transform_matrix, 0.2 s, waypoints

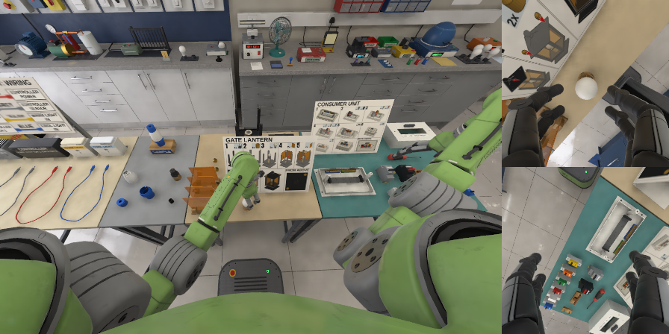R 401 -605 315, 0 0 -100, 86 51 0, 126, tips 18 -74 147, 18 74 147, -18 74 147, -18 -74 147. L 404 3 109, 0 0 -100, -83 -56 0, 65, tips 18 40 147, 18 -41 147, -18 -41 146, -18 40 147. Base. Head -2 56. Camera 103 -5 801, 56 -2 -83, -4 -100 0
right matrix: -0.513 0.858 0.001 0.401 0.858 0.513 0.003 -0.605 0.002 0.003 -1.000 0.315; gripper: 0.126; thumb: 0.018 -0.074 0.147; index: 0.018 0.074 0.147; middle: -0.018 0.074 0.147; ring: -0.018 -0.074 0.147
left matrix: 0.562 -0.827 -0.001 0.404 -0.827 -0.562 0.001 0.003 -0.002 0.000 -1.000 0.109; gripper: 0.065; thumb: 0.018 0.040 0.147; index: 0.018 -0.041 0.147; middle: -0.018 -0.041 0.146; ring: -0.018 0.040 0.147
base: 0.000 0.000 0.000
head: -0.042 0.980

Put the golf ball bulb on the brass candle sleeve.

right matrix: -0.513 0.858 0.002 0.402 0.858 0.513 0.003 -0.605 0.001 0.003 -1.000 0.315
left matrix: 0.562 -0.827 -0.001 0.404 -0.827 -0.562 0.002 0.003 -0.002 0.000 -1.000 0.109; index: 0.018 -0.040 0.147
